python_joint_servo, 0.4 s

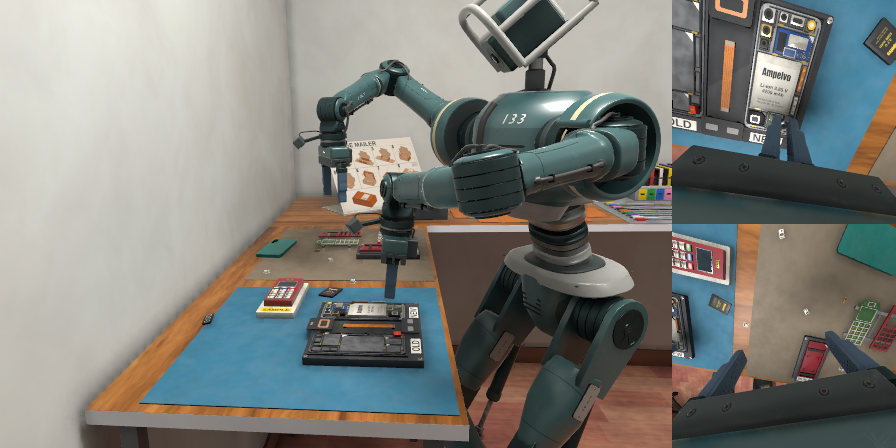R joints -19 121 20 122 -66 73 -141, 362 -324 199, 1 0 -100, 0 -100 0, 110. L joints 87 19 -101 114 -103 79 -108, 359 6 53, 9 -4 -99, -42 -91 0, 10. Torso joints 376. Base. Camera 756 898 429, -30 -92 -23, -95 32 -4
right.servo_j([-0.335, 2.114, 0.344, 2.122, -1.146, 1.272, -2.467])
right.gripper.move(0.110)
left.servo_j([1.512, 0.329, -1.760, 1.982, -1.806, 1.374, -1.891])
left.gripper.move(0.010)
torso.move(0.376)
base.move(0.000, 0.000, 0.000)

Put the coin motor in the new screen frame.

left.servo_j([1.495, 0.307, -1.771, 1.974, -1.828, 1.364, -1.872])
left.gripper.move(0.008)
